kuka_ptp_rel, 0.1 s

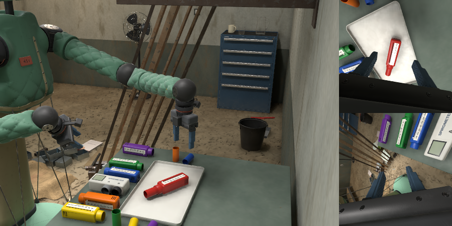R joints 14 65 -19 124 -79 68 5, 594 -300 192, 8 72 -68, 53 -61 -59, 48. L joints 74 -6 -59 43 -126 98 100, 986 -165 191, 0 0 -100, 85 -53 0, 80. Torso joints 737. Camera 1379 -1377 776, -33 88 -34, 94 35 0

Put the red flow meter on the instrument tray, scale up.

END
